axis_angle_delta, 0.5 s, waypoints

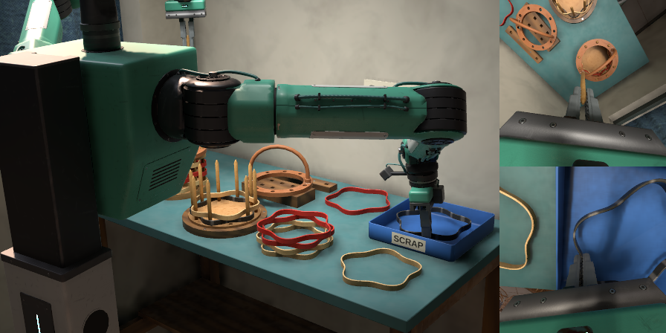R 594 -464 42, 2 -11 -99, 98 19 0, 3. L 654 287 442, 0 -1 -100, -55 83 0, 9. Base. Camera -890 -1016 746, 77 55 -32, 57 -82 -4

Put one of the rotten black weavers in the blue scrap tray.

right position: 0.0 0.1 -1.8; rotation: -0.04 -0.17 0.99 0.2; gripper: 0.0
left position: 0.0 0.0 0.1; rotation: -1.00 -0.02 -0.01 0.1; gripper: 0.0
base: 0.0 0.0 0.0
